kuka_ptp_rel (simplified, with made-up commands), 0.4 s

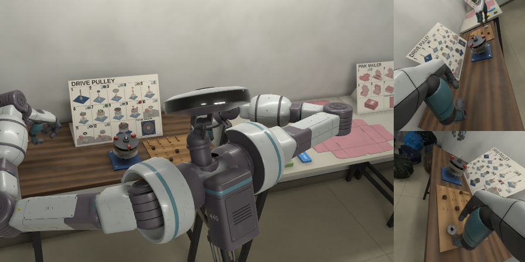R joints 121 94 -111 125 89 -39 -16, 529 -397 63, 1 0 -100, 73 68 1, 25, tips 21 27 153, 22 89 155, 9 54 93. L joints 85 42 -43 87 90 -84 -44, 783 217 152, 0 0 -100, -22 98 0, 17, tips 25 -32 134, 26 -84 135, 9 -55 93. Torso joints 431. Camera -622 759 1326, 58 -57 -59, -62 -77 13

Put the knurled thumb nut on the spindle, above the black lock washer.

R: PTP_REL {A1 -0.55, A2 -0.01, A3 -0.26, A4 -0.30, A5 0.12, A6 0.86, A7 -0.65}
R: GRIP(25.1)
L: PTP_REL {A1 0.00, A2 0.03, A3 0.00, A4 0.10, A5 -0.01, A6 0.00, A7 0.06}
L: GRIP(17.0)
